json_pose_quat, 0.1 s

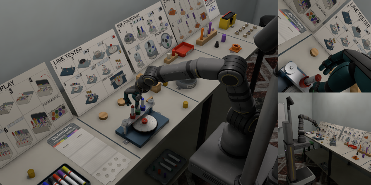R 491 165 994, -5 -1 -100, 100 0 -5, 26, tips 12 20 105, 20 58 106, 5 58 105. Base. Camera -228 975 1920, 50 -60 -62, -77 -64 -1
{"arm": {"position": [0.491, 0.165, 0.994], "rotation": [0.012, -0.705, -0.708, 0.021], "gripper": 0.026, "thumb": [0.012, 0.020, 0.105], "index": [0.020, 0.058, 0.106], "middle": [0.005, 0.058, 0.105]}, "base": [0.000, 0.000, 0.000]}

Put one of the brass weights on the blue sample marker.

{"arm": {"position": [0.499, 0.127, 1.011], "rotation": [0.012, -0.734, -0.679, 0.021], "gripper": 0.038, "thumb": [0.012, 0.014, 0.105], "index": [0.020, 0.064, 0.106], "middle": [0.005, 0.064, 0.105]}}
